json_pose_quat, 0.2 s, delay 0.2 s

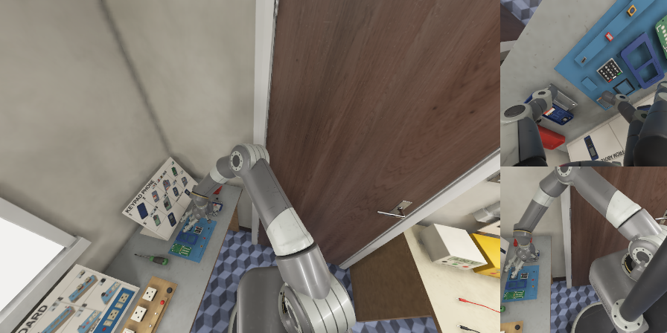R 522 404 64, 8 12 -99, -44 89 8, 80, tips 0 -60 176, 30 125 157, 0 43 174, -30 125 156. Base. Camera 21 153 1000, 70 -3 -71, -5 -100 0
{"arm": {"position": [0.522, 0.404, 0.064], "rotation": [0.052, -0.225, 0.971, 0.052], "gripper": 0.080, "thumb": [0.000, -0.060, 0.176], "index": [0.030, 0.125, 0.157], "middle": [0.000, 0.043, 0.174], "ring": [-0.030, 0.125, 0.156]}, "base": [0.000, 0.000, 0.000]}

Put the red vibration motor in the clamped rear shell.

{"arm": {"position": [0.481, 0.403, 0.059], "rotation": [0.030, -0.081, 0.996, 0.039], "gripper": 0.050, "thumb": [0.000, -0.044, 0.170], "middle": [0.000, 0.025, 0.161]}}
